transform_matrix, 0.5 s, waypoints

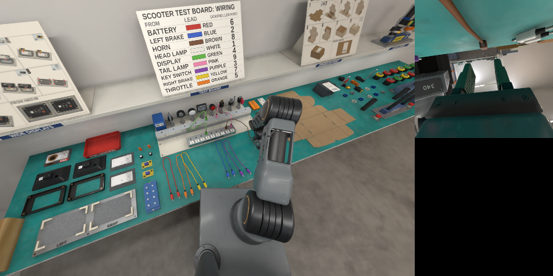R 393 -193 856, -70 -42 -57, 51 -86 0, 40. Base. Head 0 55. Camera 12 166 1559, 57 0 -82, 0 -100 0
matrix: 0.492 0.511 -0.705 0.393 0.295 -0.860 -0.417 -0.193 -0.819 -0.002 -0.574 0.856; gripper: 0.040
base: 0.000 0.000 0.000
head: 0.000 0.961

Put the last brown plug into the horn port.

matrix: 0.491 0.517 -0.701 0.393 0.295 -0.856 -0.425 -0.198 -0.820 0.002 -0.573 0.821; gripper: 0.025
head: -0.002 0.959
